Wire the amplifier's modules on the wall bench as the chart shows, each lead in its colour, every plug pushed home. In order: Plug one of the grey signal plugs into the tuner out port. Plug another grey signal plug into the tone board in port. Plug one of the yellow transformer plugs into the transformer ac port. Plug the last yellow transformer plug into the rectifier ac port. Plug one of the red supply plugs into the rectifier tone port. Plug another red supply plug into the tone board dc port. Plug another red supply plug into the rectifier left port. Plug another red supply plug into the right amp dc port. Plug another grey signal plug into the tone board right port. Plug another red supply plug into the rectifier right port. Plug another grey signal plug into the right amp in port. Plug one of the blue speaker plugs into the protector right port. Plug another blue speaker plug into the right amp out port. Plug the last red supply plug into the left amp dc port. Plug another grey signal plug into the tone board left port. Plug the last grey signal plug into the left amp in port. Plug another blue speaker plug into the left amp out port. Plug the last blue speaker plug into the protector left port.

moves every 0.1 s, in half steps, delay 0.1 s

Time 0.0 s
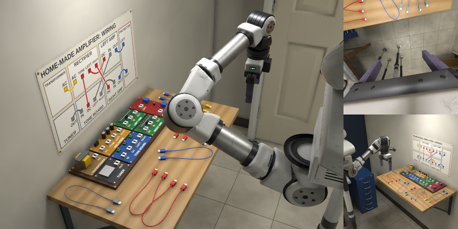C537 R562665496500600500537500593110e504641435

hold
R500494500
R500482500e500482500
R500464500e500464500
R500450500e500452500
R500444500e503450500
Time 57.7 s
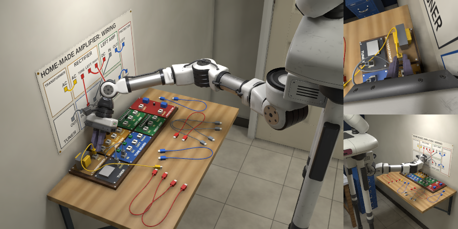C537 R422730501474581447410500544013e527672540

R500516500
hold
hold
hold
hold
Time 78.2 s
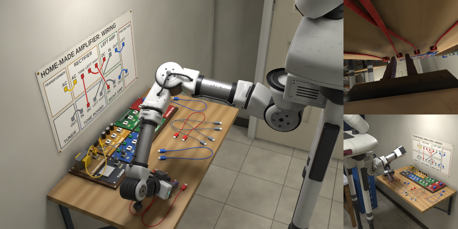C537 R495739469549558565421498561025e496651496

hold
R500500500500500500475
hold
hold
hold
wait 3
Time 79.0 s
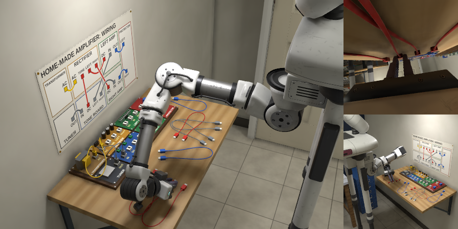C537 R496739469549558565421498561013e496652496

hold
R498488501500498500500
R497470504500496500500
R495444513498488501500
R489426529498478501500e520432519
R479430558498468501500
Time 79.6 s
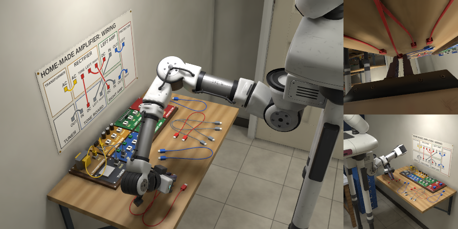C537 R495731471545559568417499556013e497647498

R471454580498464501500
R470506587500470500500
R471550575501480502500e510516531
R481570549e496532511
R490564525500496500500
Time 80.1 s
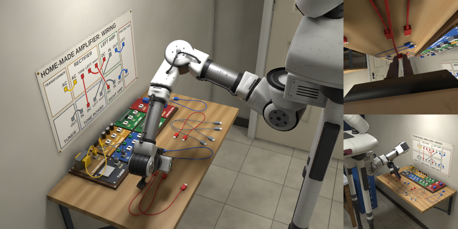C537 R488730490527559576406498535013e503638507

R496546511
R500528504
R500514500
hold
hold
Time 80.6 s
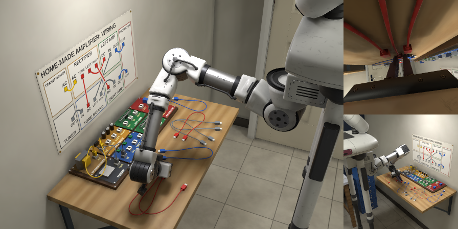C537 R487739492526559576406498534013e502645508

hold
R500500500500500500512
hold
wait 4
R500492500
R500480500
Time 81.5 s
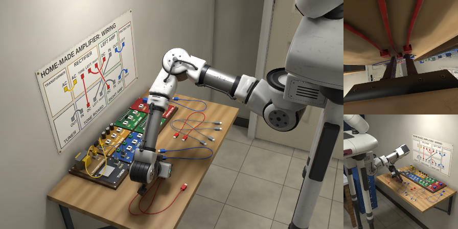C537 R487739492526559576406498534025e501645508

R495460494
R489436481500502500500
R473430457500504500500e497462470
R457444432502506499500e481480445
R448474418502506499500
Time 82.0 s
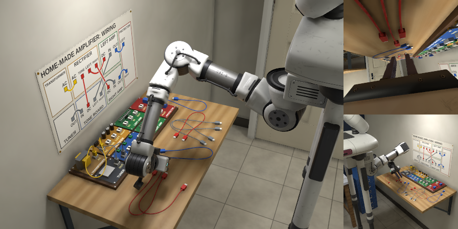C537 R485727488527559576406498535025e503638506

R450508422502504499500
R464528446502502499500
R484532479
R497526499
hold
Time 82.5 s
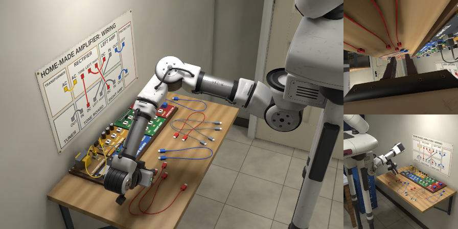C537 R474728472530558576408499538025e496645492

hold
hold
R502502510
R508508521502500499500e504492509
R515518537
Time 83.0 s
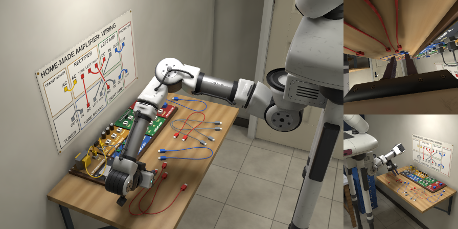C537 R475730474530558576407498538025e496646493

R519528544
R516534539
R510534526
R503526512
R501518506
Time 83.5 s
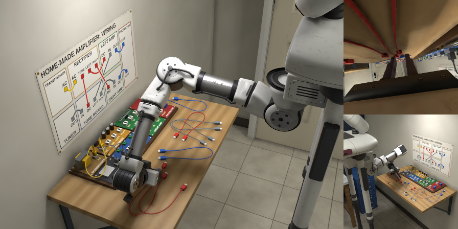C537 R478738482530557576407498538025e497648498

R501510502502500499500
hold
hold
R500498500500500500475
hold
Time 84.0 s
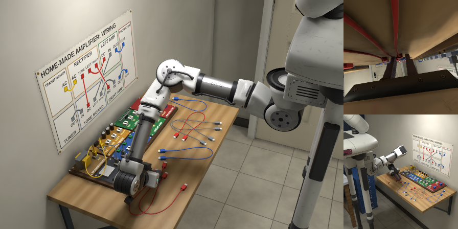C537 R479739483530557577407499538025e497650498

R500500500
hold
hold
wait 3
R500488500496500502500
R498472501493500503500e510468513
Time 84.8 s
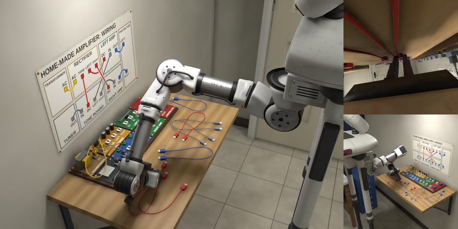C537 R479739483530557577407499538013e497650498

R497444504487500506500e521446526
R494424505481500507500e534430539
R486412513474502510500e549424557
R481414520468504513500e562426566
R472426526461504516500e570446580
